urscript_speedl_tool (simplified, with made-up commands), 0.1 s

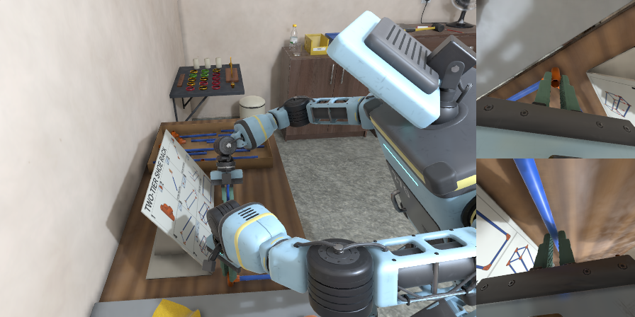R -59 736 818, 3 86 -52, 100 0 5, 11. L -48 719 519, -1 100 0, -75 -1 66, 15. Base. Camera 770, -2 55 83, 100 3 0

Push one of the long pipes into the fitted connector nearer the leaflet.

right: speedl(in_tool([0.000, 0.000, 0.000, 0.00, 0.00, 0.00]), a=5)
right: rq_move(254)
left: speedl(in_tool([0.000, 0.000, 0.000, 0.00, 0.00, 0.00]), a=5)
left: rq_move(255)
set_base([0.000, 0.000, 0.00])
